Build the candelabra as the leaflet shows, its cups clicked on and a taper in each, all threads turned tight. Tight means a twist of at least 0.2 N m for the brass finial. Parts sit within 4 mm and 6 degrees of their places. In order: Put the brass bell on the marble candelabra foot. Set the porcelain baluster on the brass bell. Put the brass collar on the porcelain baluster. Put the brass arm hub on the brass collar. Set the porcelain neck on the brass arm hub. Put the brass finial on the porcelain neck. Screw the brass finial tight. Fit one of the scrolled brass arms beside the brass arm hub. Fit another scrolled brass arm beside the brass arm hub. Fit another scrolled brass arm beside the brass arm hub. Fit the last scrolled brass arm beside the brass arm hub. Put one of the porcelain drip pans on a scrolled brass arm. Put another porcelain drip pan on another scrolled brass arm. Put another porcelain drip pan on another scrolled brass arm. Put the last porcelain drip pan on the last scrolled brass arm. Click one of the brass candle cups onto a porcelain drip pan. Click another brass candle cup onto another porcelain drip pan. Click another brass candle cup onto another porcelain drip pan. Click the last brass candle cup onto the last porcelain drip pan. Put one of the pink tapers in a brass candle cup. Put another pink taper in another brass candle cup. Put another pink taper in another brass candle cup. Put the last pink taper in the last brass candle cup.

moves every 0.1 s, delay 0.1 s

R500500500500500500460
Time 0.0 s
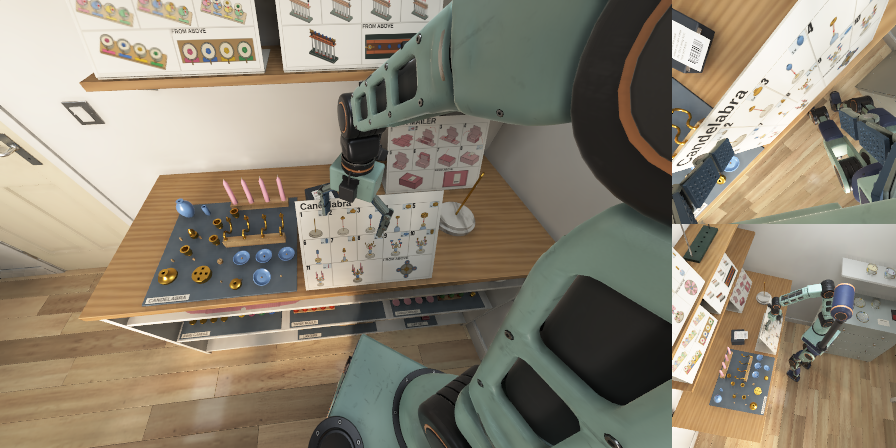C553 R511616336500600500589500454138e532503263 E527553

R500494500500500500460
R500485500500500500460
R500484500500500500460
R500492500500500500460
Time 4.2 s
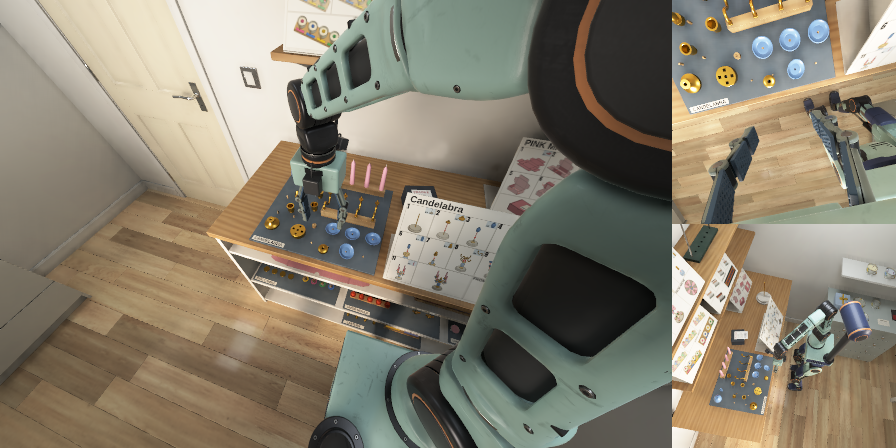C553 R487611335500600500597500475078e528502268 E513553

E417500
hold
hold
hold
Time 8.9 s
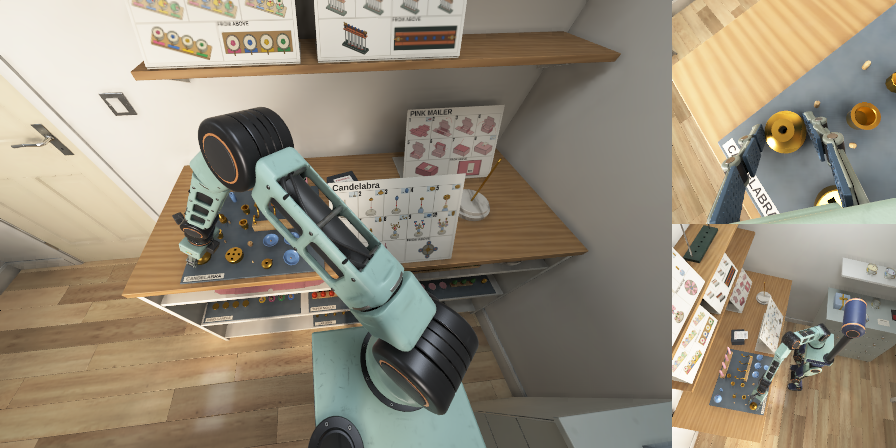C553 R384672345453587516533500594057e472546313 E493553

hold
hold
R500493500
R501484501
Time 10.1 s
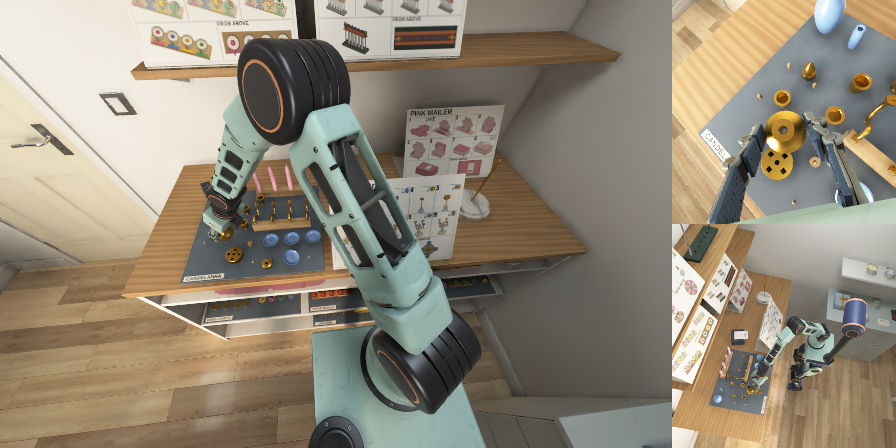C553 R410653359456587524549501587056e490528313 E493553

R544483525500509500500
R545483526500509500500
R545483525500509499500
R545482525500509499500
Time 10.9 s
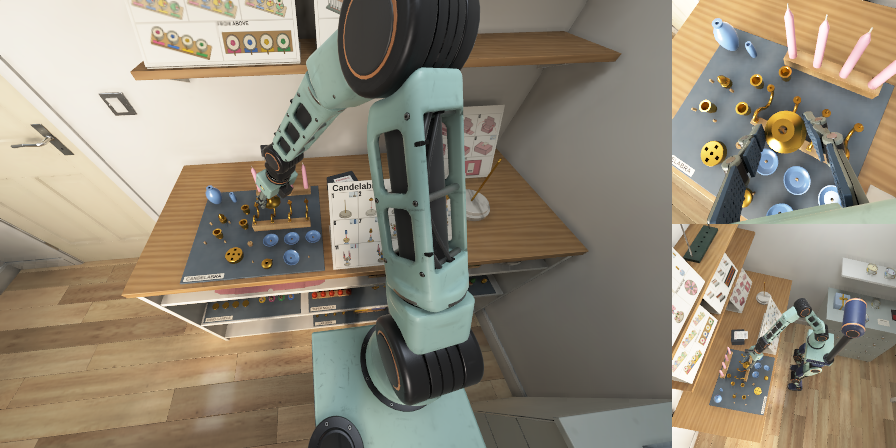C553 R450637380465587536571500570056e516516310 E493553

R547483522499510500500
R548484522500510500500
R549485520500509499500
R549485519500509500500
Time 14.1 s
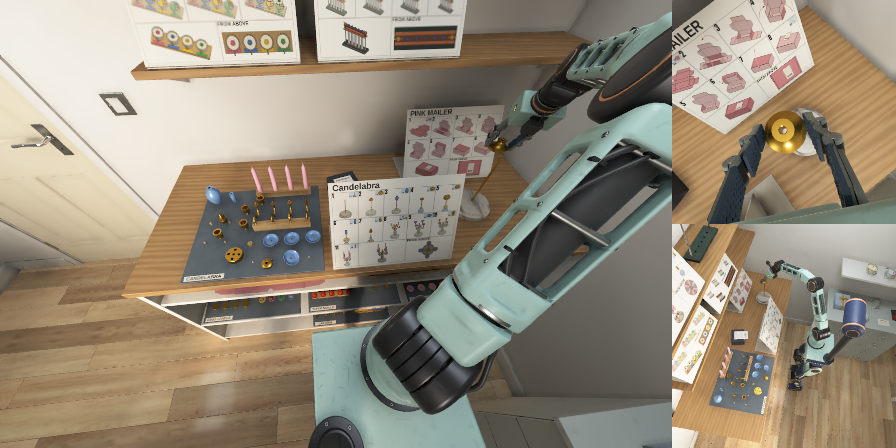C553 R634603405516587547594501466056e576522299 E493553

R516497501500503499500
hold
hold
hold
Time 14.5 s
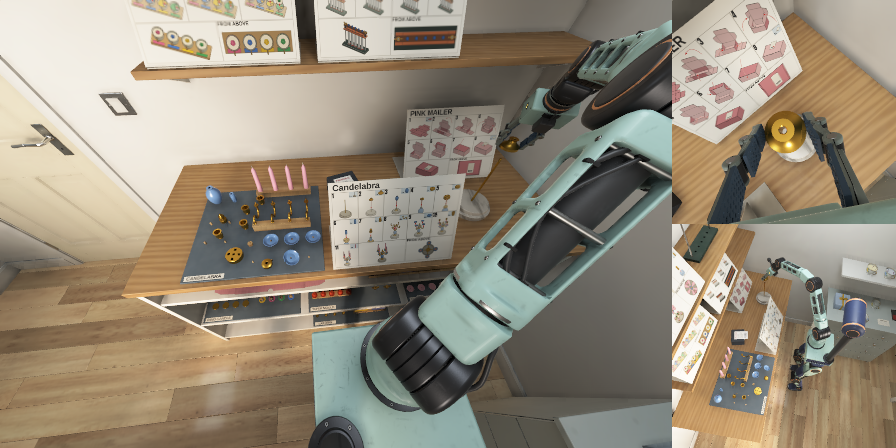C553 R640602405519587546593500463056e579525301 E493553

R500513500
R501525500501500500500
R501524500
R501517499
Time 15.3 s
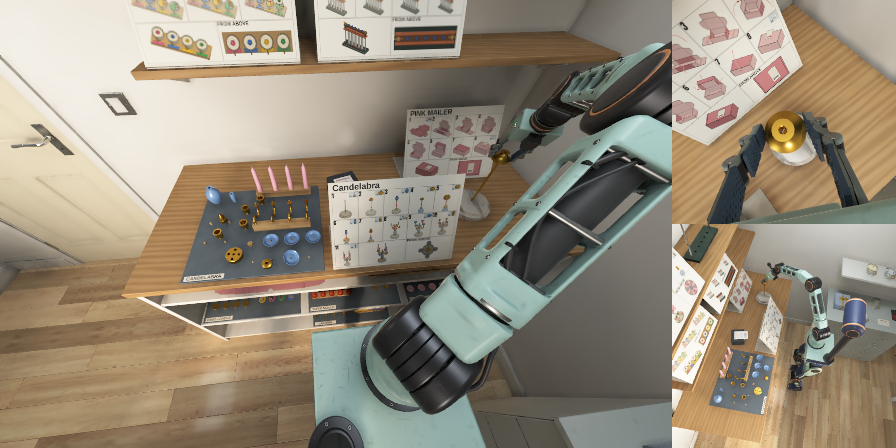C553 R641614405519586547593500462056e581527302 E493553

hold
hold
R500515500
R500531500
R500544501
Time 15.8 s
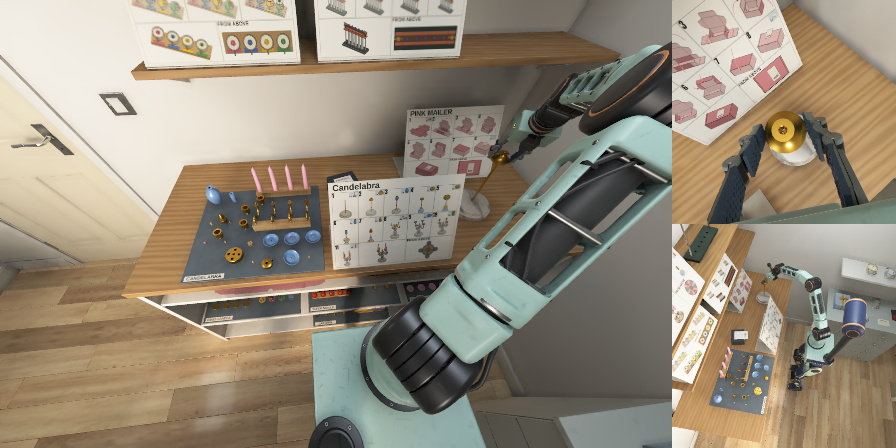C553 R641617405519587546593500462056e582528303 E493553

R500547501
R499550500
R500550500
R500551500
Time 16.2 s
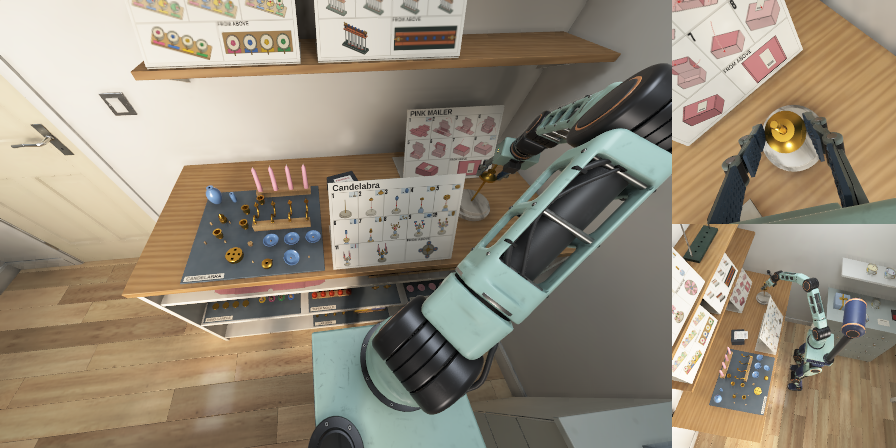C553 R641637405519586547593500463056e586535307 E493553

R500548500
R499543500
R499535500
R500522500
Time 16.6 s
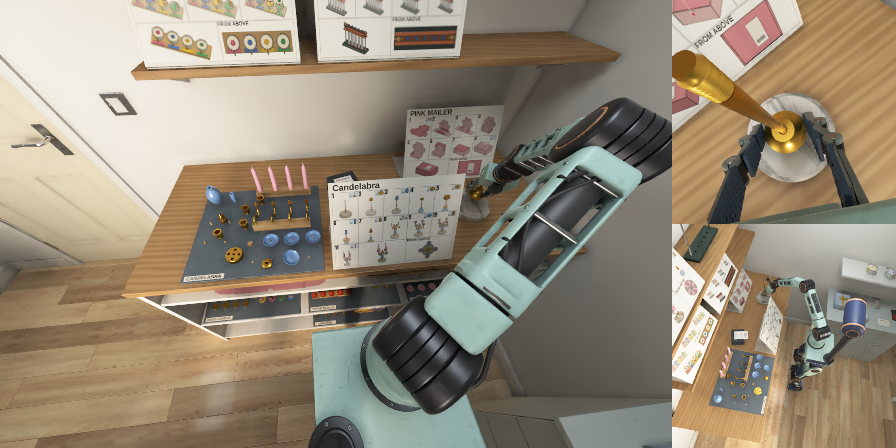C553 R641658405519586547593500463056e591546312 E493553

R500511500500500500516
R500503500
hold
hold
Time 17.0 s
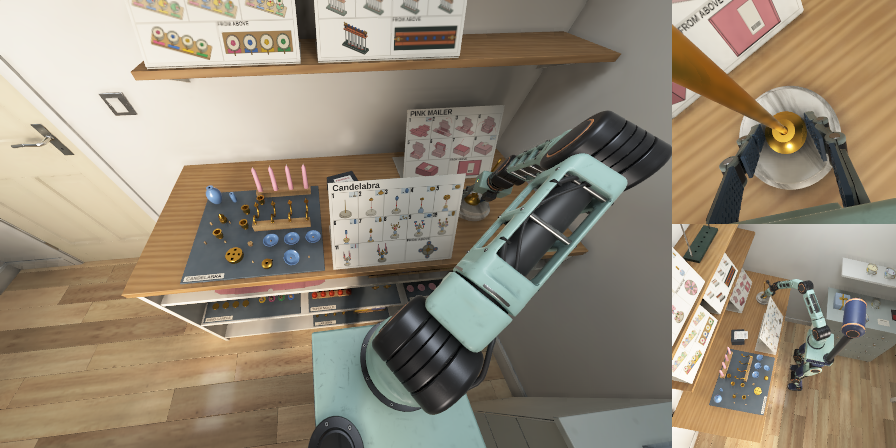C553 R641665405519586547593500462065e592549313 E493553

hold
hold
hold
R496490491
R491478483500500500504
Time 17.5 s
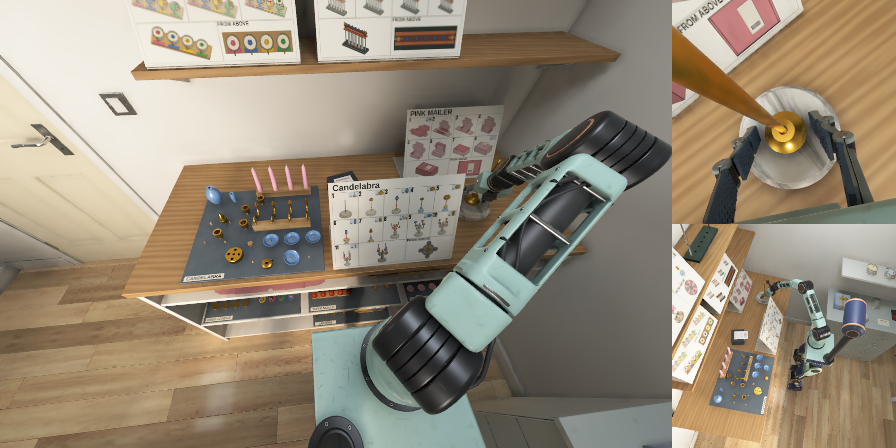C553 R640664404519586547593500462072e592549313 E493553

R485465482500498500500
R479459487500496500500
R475455494500495500500
R472454499501494500500
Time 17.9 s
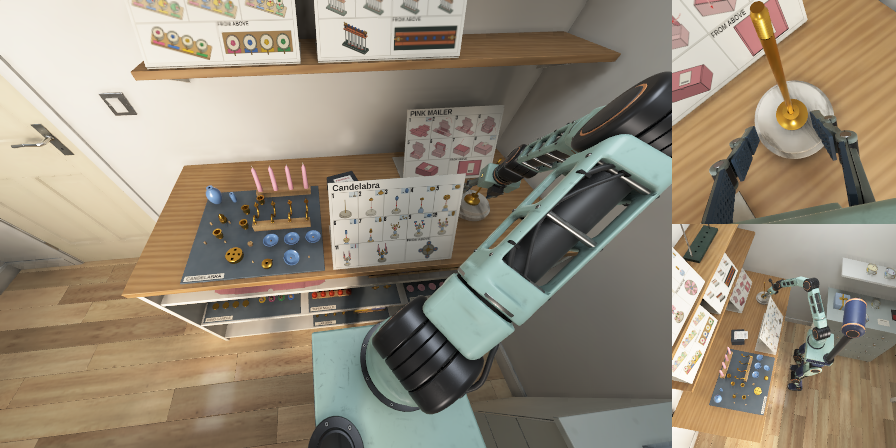C553 R633649398518586548594499466076e588536305 E493553

R470453501501493500500
R470454501500493500500
R468455501500494500500
R465457500500494501500
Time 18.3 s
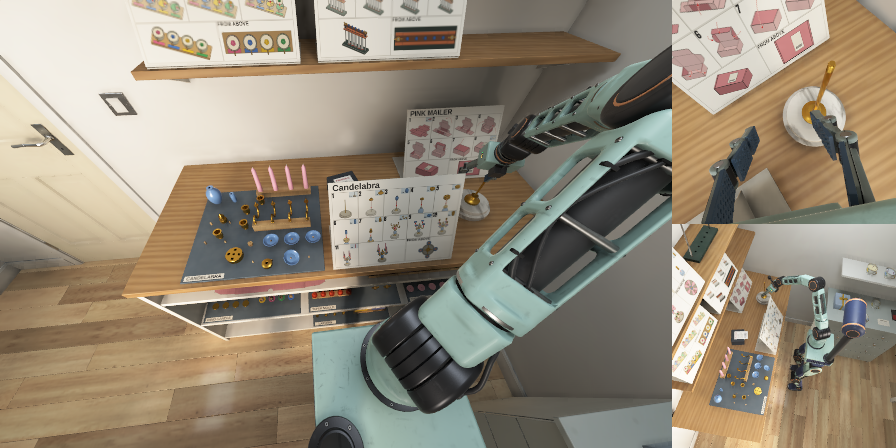C553 R620628398514585550597499475076e579523297 E493553

R461461499499495501500e479480483
R457466499499496501500e476481486
R453471499498496501500
R450476498497497501500
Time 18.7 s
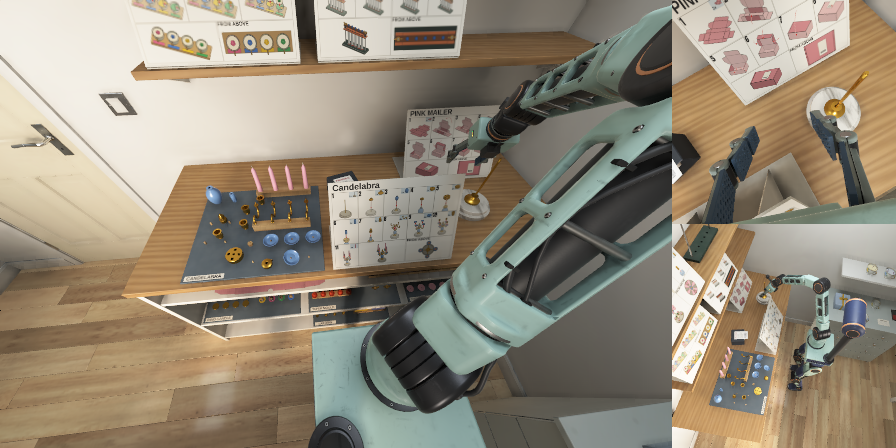C553 R602612397510586551598499481076e568513290 E493553

R449483497496499501500
R447487497496499501500
R446493496495500501500
R445497495495501501500
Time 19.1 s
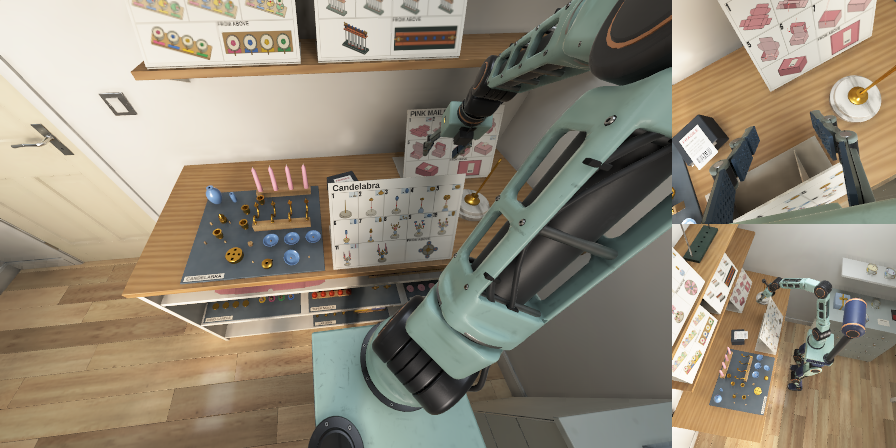C553 R580605396508588546599499483076e555506287 E493553

R444501495495501501500
R444503496496500501500
R445505497497499501500
R445506498497498501500
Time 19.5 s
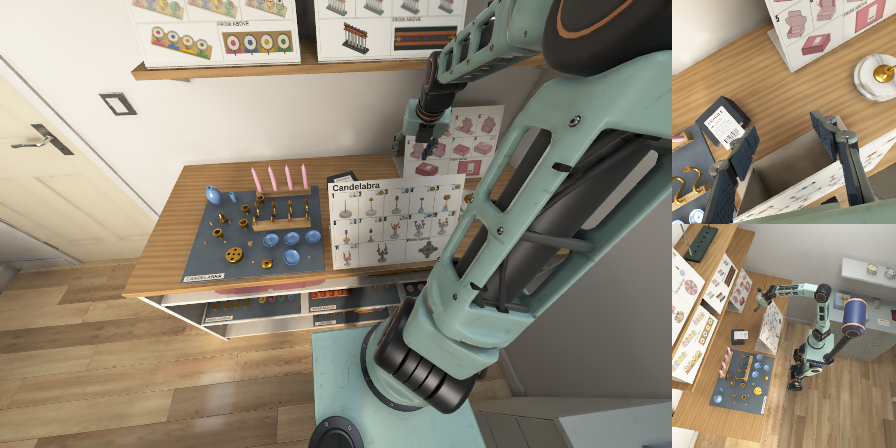C553 R555605394508591540598499482076e545504287 E493553

R445507498498497501500
R446509499499496501500e493502506
R446510500500495501500
R445512501501493501500
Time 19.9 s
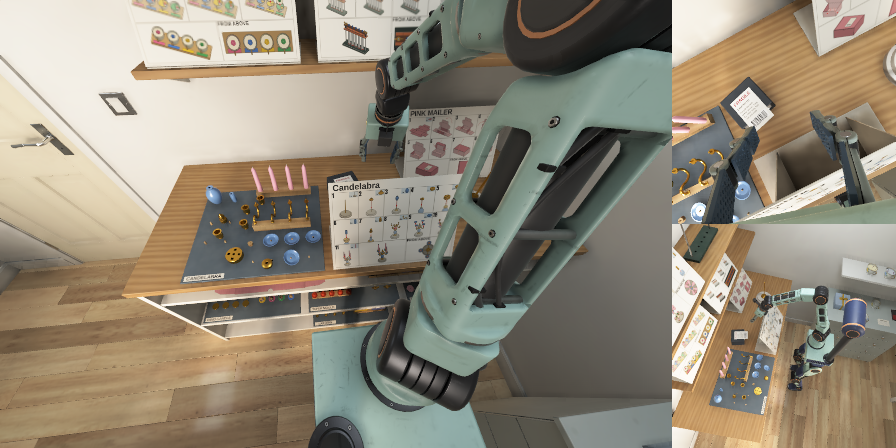C553 R532609394506592538599499487076e539504289 E493553

R446513502502492500500
R447514502502492500500
R447515503503491501500
R447516503504490501500
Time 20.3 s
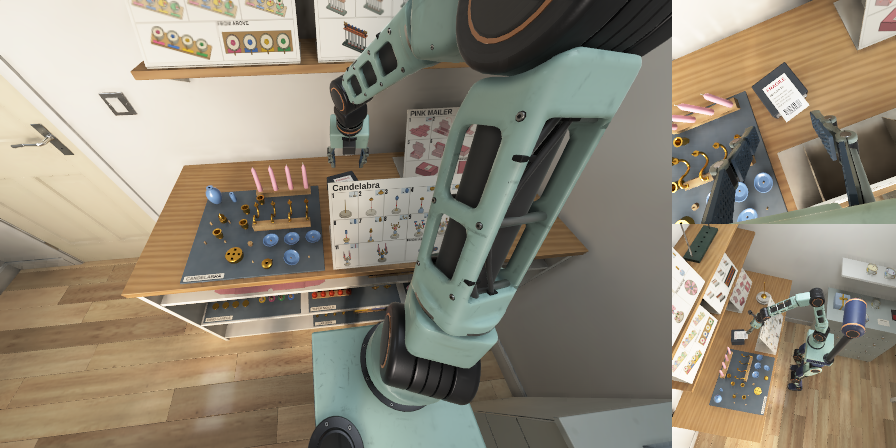C553 R508614395501591541600499498076e535506294 E493553

R448516503504490501500
R446516503504489501500
R446516504504489501500
R447516503504490501500e482511518
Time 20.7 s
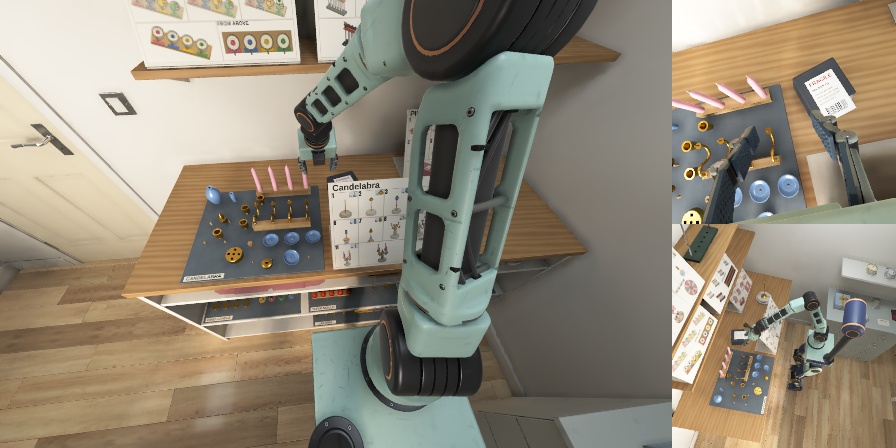C553 R484622396494589546599499514076e528509302 E493553

R448516503504490501500
R448516503504490502500
R447516503504490502500
R447515503504490502500
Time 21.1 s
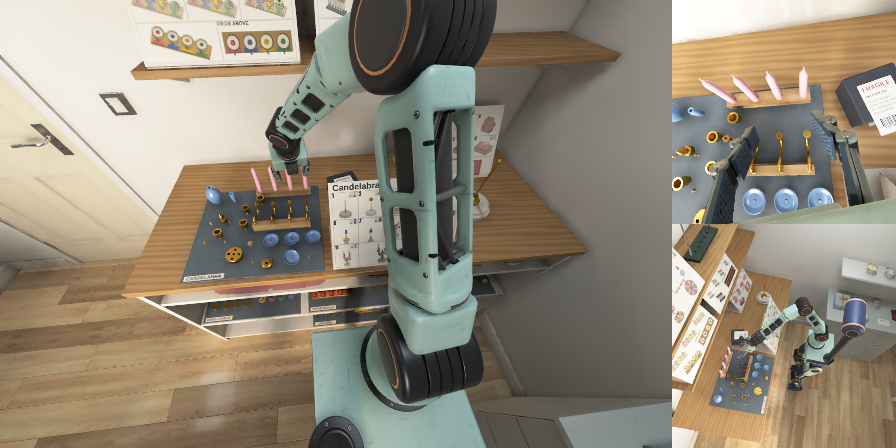C553 R461629398485586549596500529076e518515310 E493553

R448515504504490502500
R448516504504490502500
R448516503504490502500
R447515503504489502500
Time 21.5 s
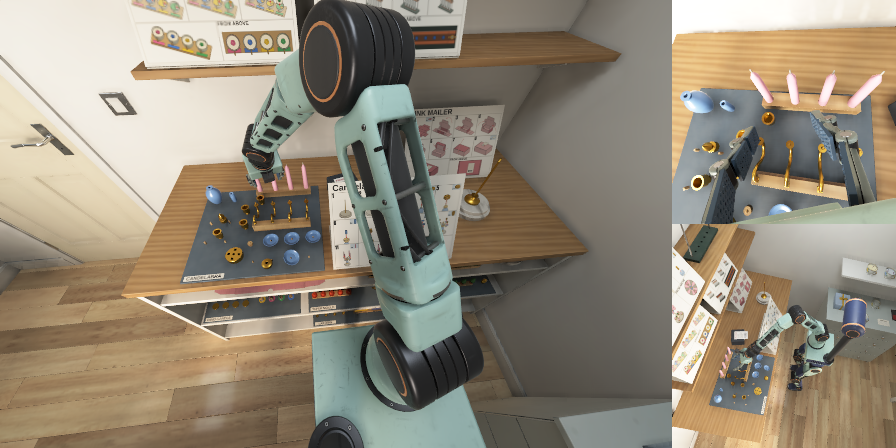C553 R438636399476583551590500543076e506523316 E493553

R449515504504490502500
R449515504504490502500e477526513
R448515504504490503500
R448515505503490503500
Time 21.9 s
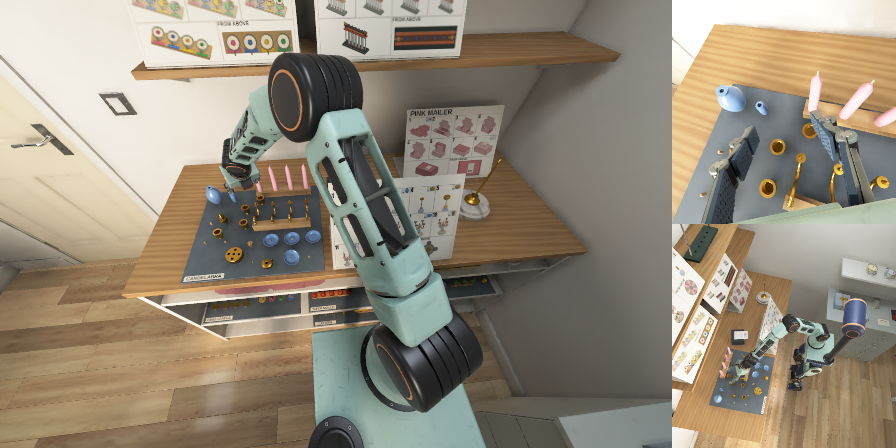C553 R415643401466580550582499557076e495534322 E493553

R447515504503490503500
R450515505504490504500
R458512504503492503500
R470508503502494502500
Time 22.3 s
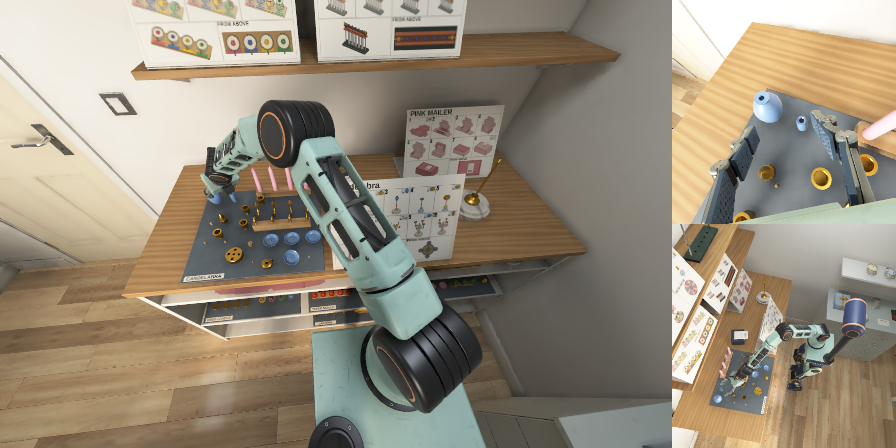C553 R392651402456576548573500568076e486549328 E493553

R485503503
R497501502
hold
hold
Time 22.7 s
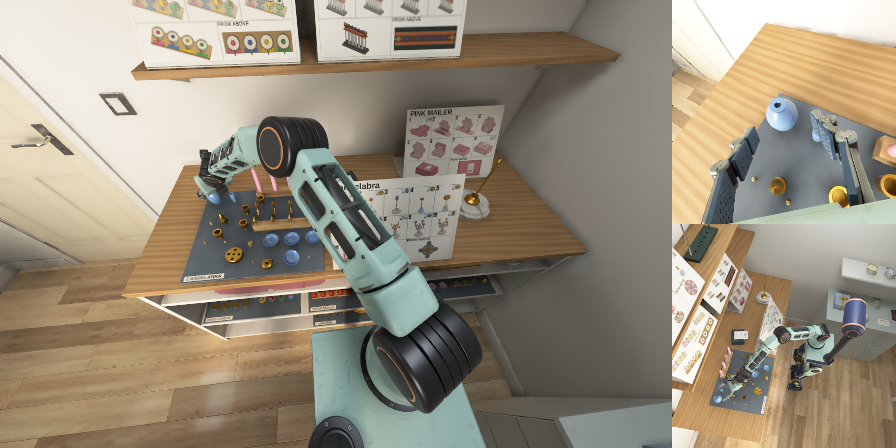C553 R386652403453575547570500571076e483556330 E493553

hold
R500500500
R496505503
R489516509
R485524513500500501500
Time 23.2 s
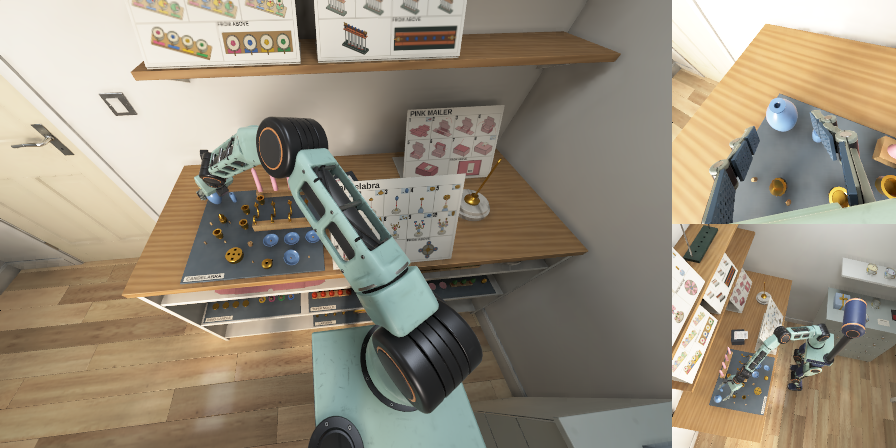C553 R385652404453575547570500571076e483557330 E493553

R483525514
R485520512
R489516509
R493511507
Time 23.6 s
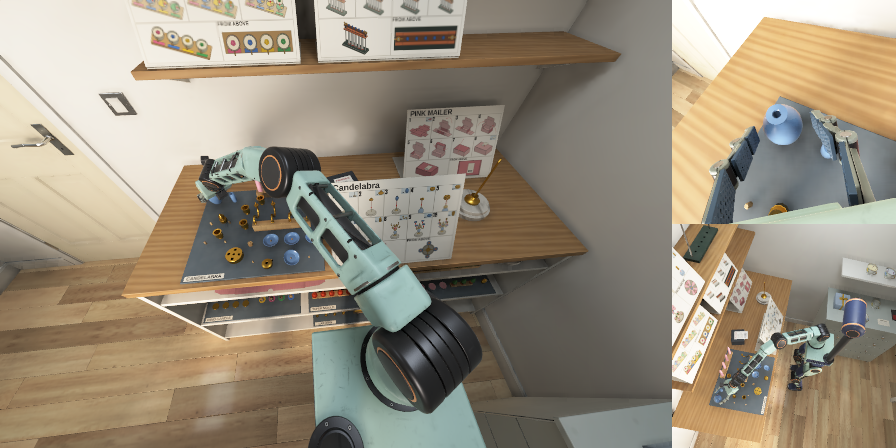C553 R379663409452575546570501571076e479573333 E493553

hold
hold
hold
R500500500500500500468
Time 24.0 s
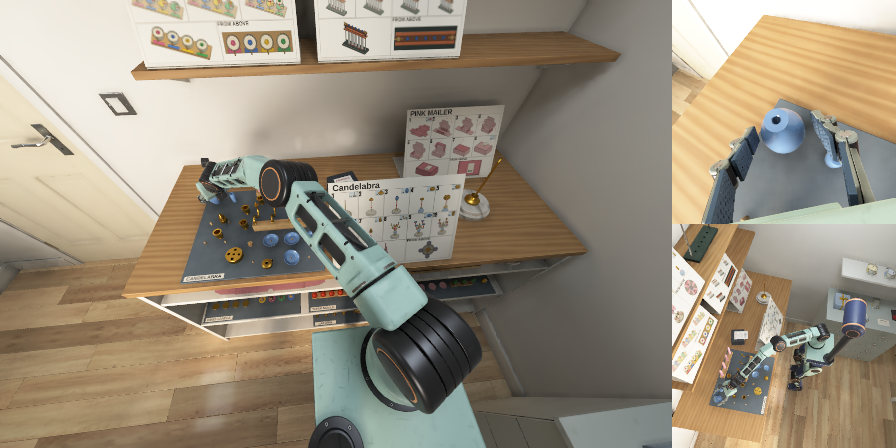C553 R377665411452574547570501571076e477579333 E493553

hold
hold
hold
hold
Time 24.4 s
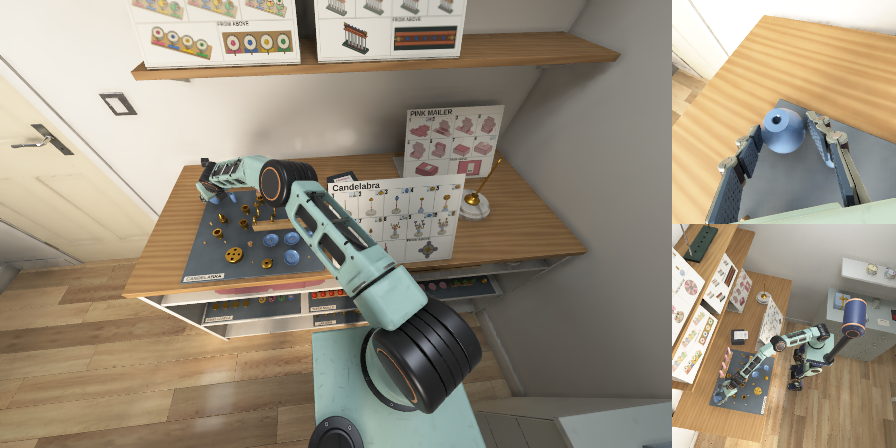C553 R377665411452574547570501571056e477579333 E493553

hold
hold
hold
hold
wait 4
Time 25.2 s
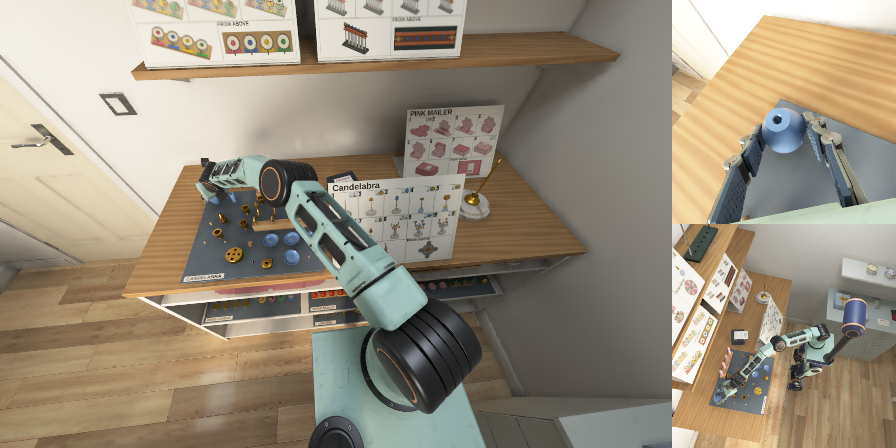C553 R377665411452574547570501571054e477579333 E493553

hold
R501492501
R502482501
R509470500501501500500
R518463500500503500500e515461501
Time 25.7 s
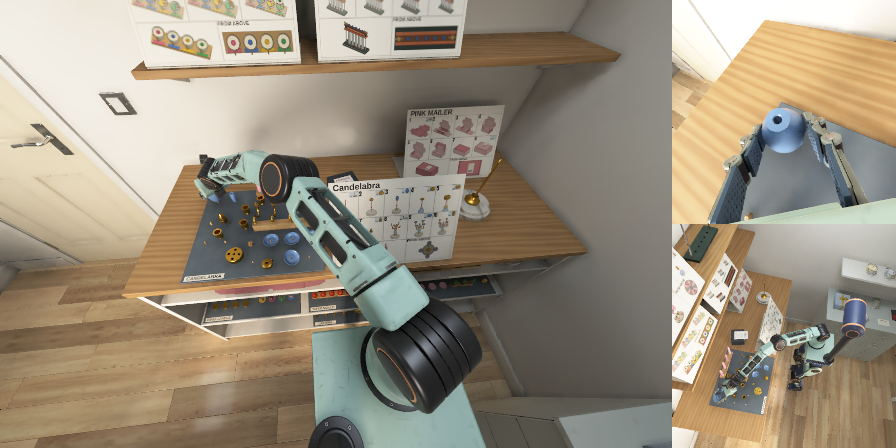C553 R378660411452574547571500571054e479576333 E493553

R528461499499505500500e520454499
R538463499499507499500e522450495
R543464498499507499500
R543465499499507499500
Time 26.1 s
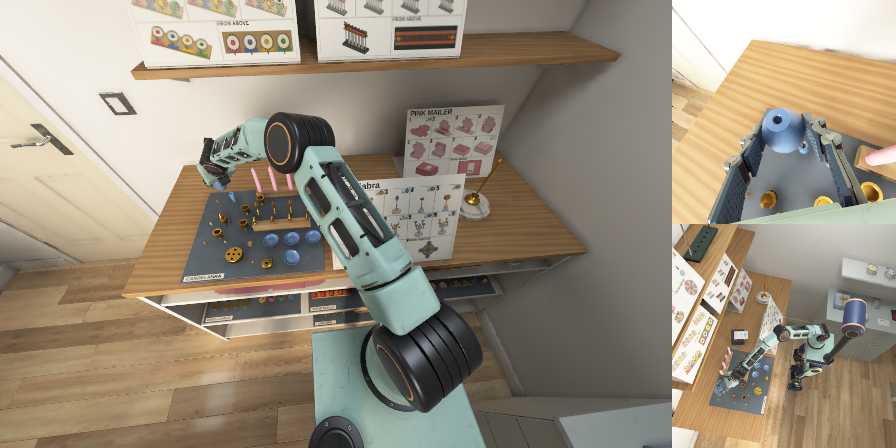C553 R392644411457574551576500565054e486556331 E493553

R543466499499508499500
R543465499499508499500
R544465499499508499500
R544467499499507499500
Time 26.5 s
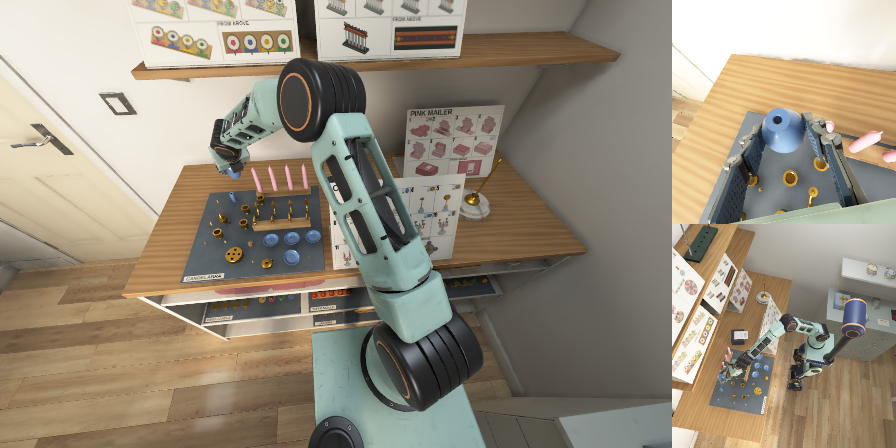C553 R411629410463575555583500555054e496536325 E493553

R545468500499507499500
R546469499499507499500
R548471499499507499500
R548474499499506500500e531479485
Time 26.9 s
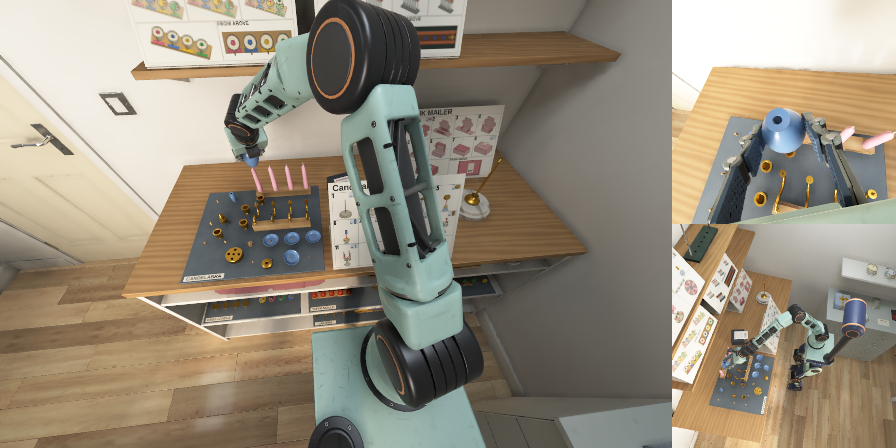C553 R432615410470576558589500546054e508523317 E493553

R550476499499506500500
R552477500499506500500
R550480499500505500500
R552482499500505499500
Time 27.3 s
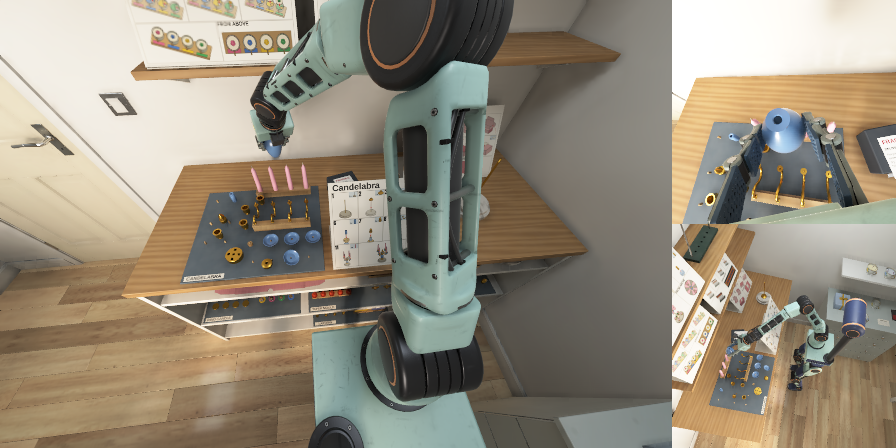C553 R454605409475576560593501538054e521514309 E493553

R554483499500505499500
R554485500500504500500
R553488500500504500500
R554490500500504500500
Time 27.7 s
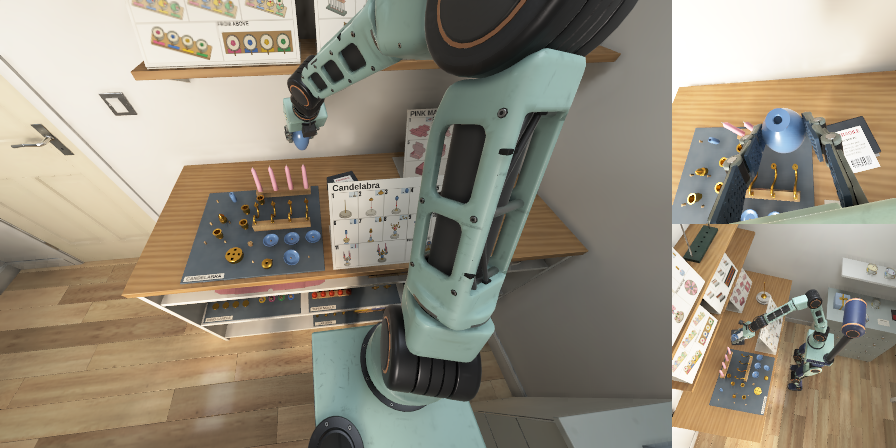C553 R477598409479576562595500532054e531508299 E493553

R554491499500504500500
R555493499500503500500e523496484
R556495499500503500500e524498486
R556496500501503500500e522499487
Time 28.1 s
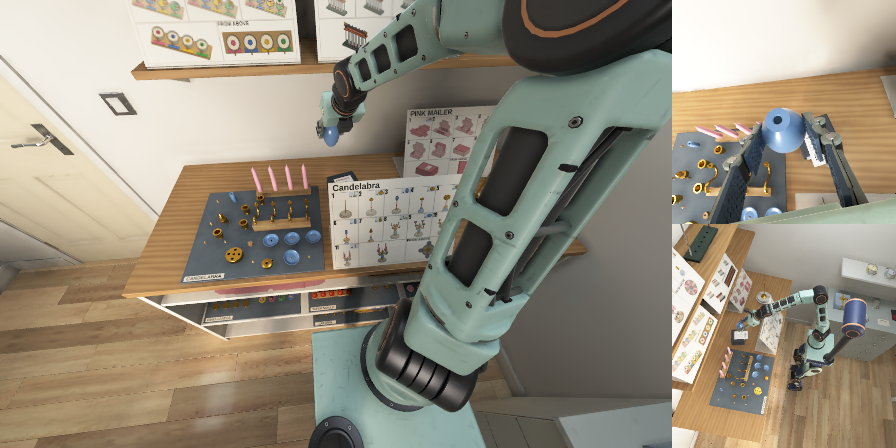C553 R501595408482576563596500527054e540505291 E493553

R555497500501504500500e521500488
R556497499500504500500
R556498499500504500500
R555499500501504500500
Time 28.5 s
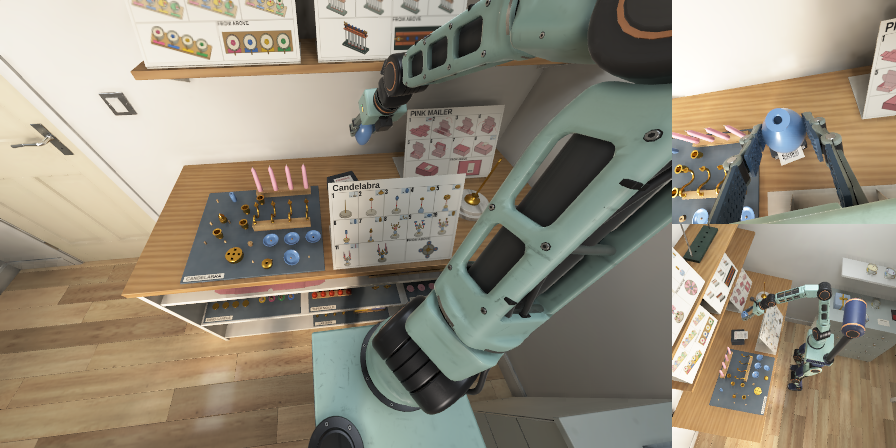C553 R526594408486575564598500521054e550505285 E493553

R556500499500504500500
R556500499500504500500
R557500499501504499500
R555501499501504499500
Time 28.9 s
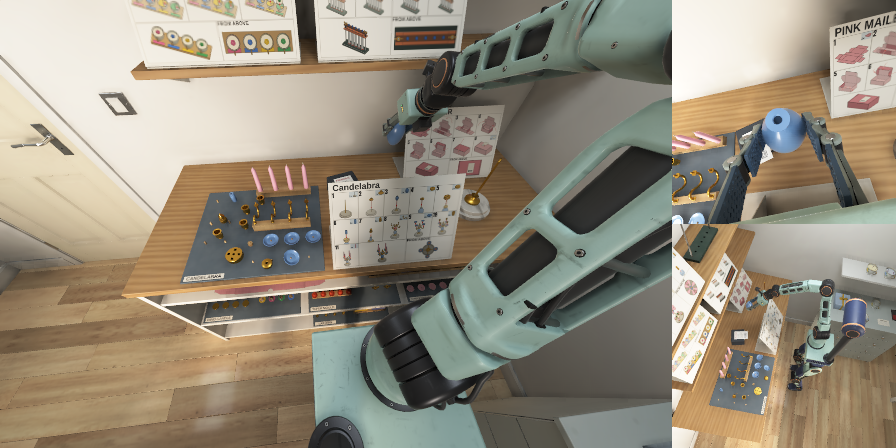C553 R550594407489575566599501516054e561507281 E493553

R555502499500505500500
R556503499500505500500
R556504499500505500500
R556504498500505500500e524513497
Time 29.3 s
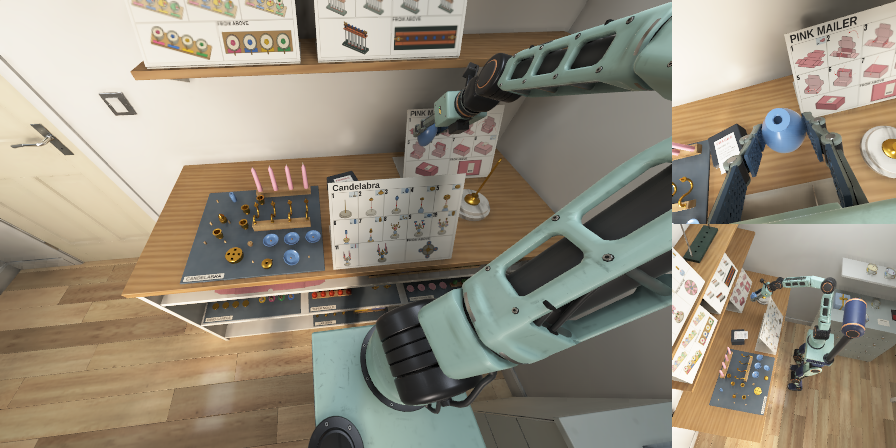C553 R575595407494574566600500509054e572511278 E493553

R555505498500505499500e523514497
R555505499501506499500e522514499
R555506499501506500500e521514500
R555506499500506500500e519515502
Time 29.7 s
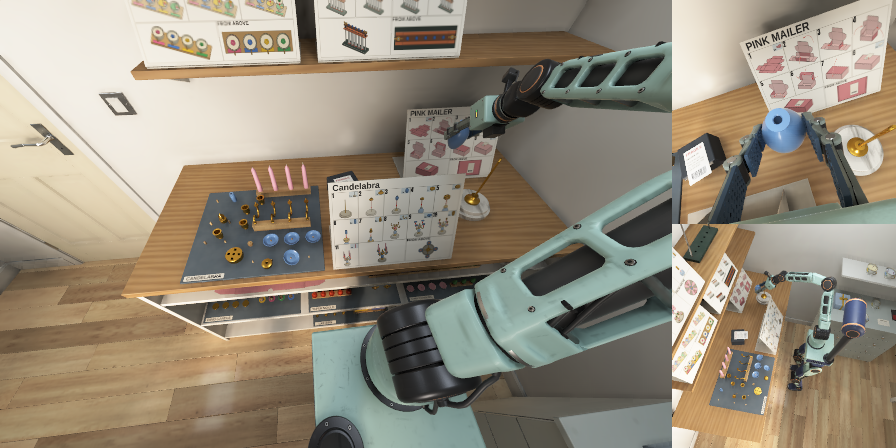C553 R599597406499574567600500502054e582517277 E493553

R555506499500506500500
R555506499500505499500
R555506498500505499500
R553506498500506499500
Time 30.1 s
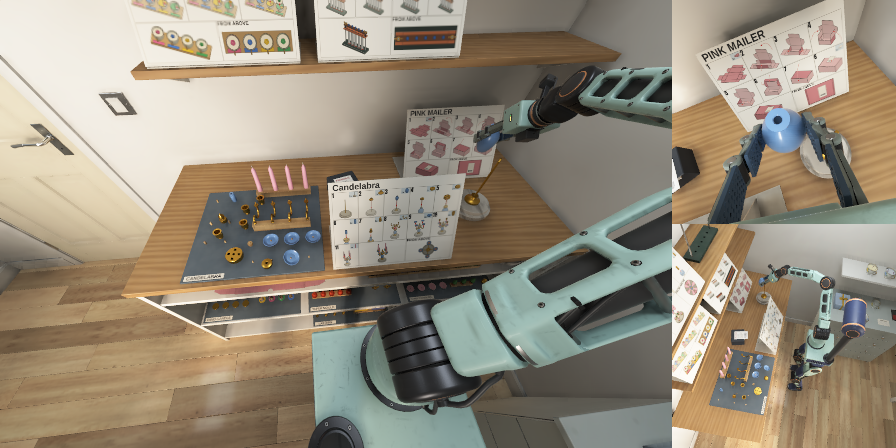C553 R623600406504575566600500494054e592525278 E493553

R544505499501505500500
R532504499501503500500
R516501499500502499500
R504499500
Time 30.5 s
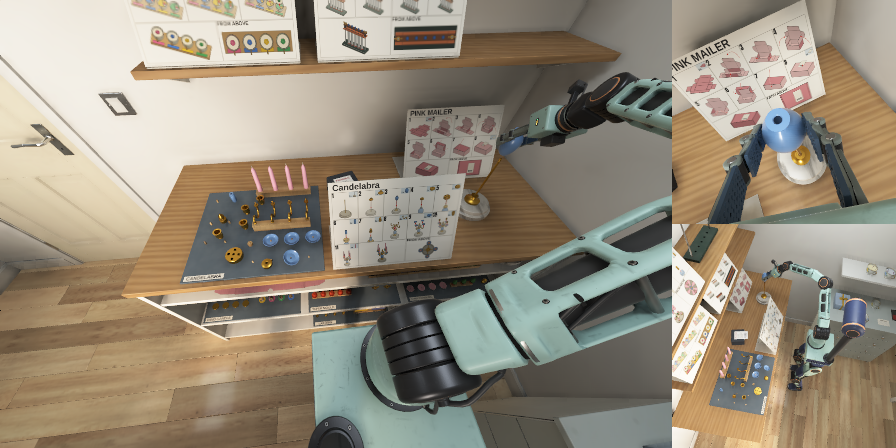C553 R641602405507574566599501488054e598533280 E493553

hold
hold
hold
hold
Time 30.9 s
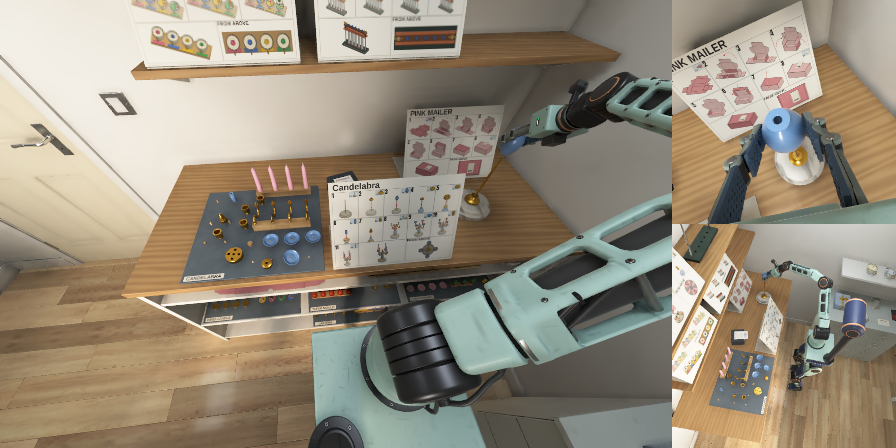C553 R641602405508574566599500488054e598533281 E493553

hold
R499499499
hold
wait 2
R499505499
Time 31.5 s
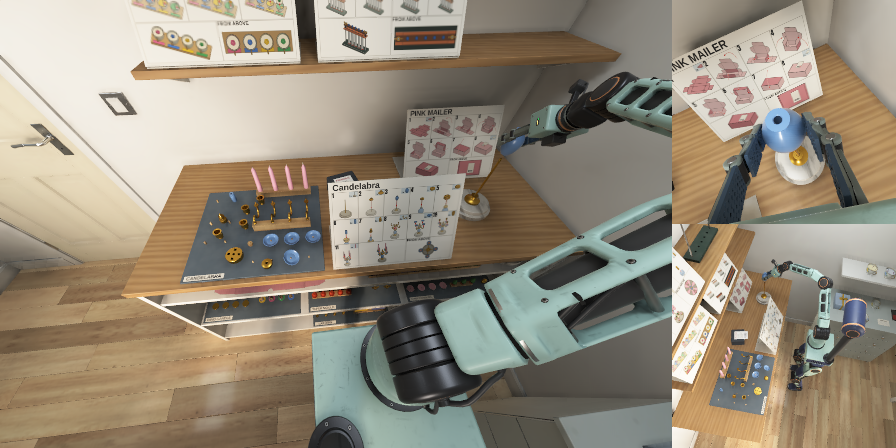C553 R641602405508574566599500488054e598532281 E493553

R499510499
R499511499
R500508499
R500506499500500499500
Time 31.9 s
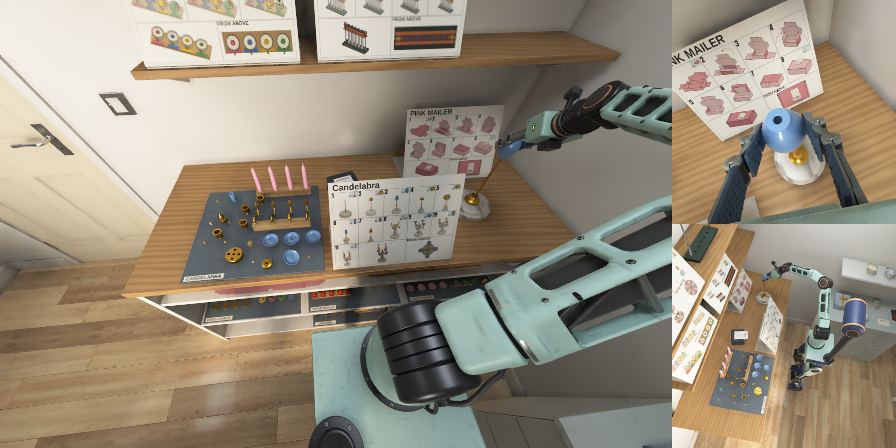C553 R640606405508574566599500488054e598533281 E493553

R500506500
hold
R500501500
hold
